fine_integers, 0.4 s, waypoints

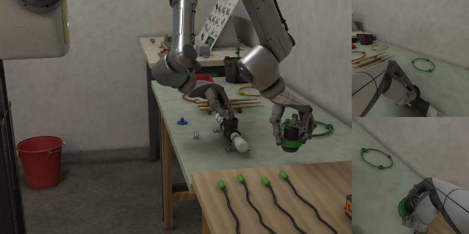R 681 -275 71, 0 0 -100, 100 3 0, 47, tips 13 19 134, 27 82 135, 7 82 135, -11 47 60. L 584 -59 76, 44 -46 -77, -72 -69 0, 0, tips 17 -40 134, 17 -63 135, 7 -48 73, -11 -44 65. Camera 150 -1342 500, 20 93 -30, 98 -21 -2
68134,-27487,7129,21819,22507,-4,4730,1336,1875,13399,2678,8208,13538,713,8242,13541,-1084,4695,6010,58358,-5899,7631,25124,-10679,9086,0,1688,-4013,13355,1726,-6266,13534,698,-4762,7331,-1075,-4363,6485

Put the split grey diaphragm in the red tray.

68200,-27495,7071,21781,22495,5,3268,2236,7175,11099,2260,5421,12747,615,5450,12499,-1082,4634,6021,58358,-5901,8431,25224,-10486,9054,0,1736,-5102,13014,1912,-5086,13079,704,-4775,6841,-1076,-4483,6135
